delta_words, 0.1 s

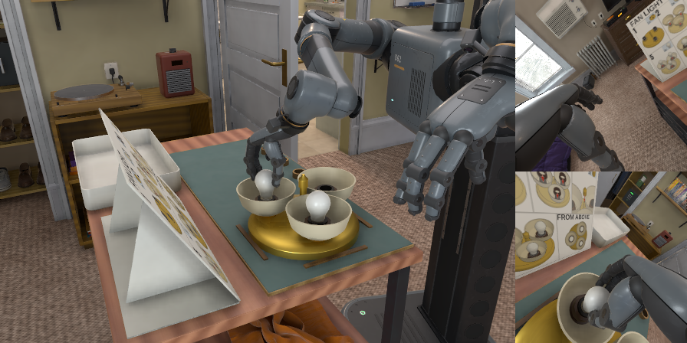R 4 392 842, -1 100 -1, -67 0 75, 39, tips 15 18 124, 26 74 125, 6 73 124, -14 43 57. L 218 241 474, 0 100 0, 88 0 47, 96, tips 17 13 122, 29 -106 123, 6 -107 125, -18 -107 121. Camera 518, -1 41 91, 100 3 0

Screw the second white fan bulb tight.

R down 1 near 1 tipaway 0 close 15t502508499i500496499m500497499r500501499 L left 1 down 1 near 1
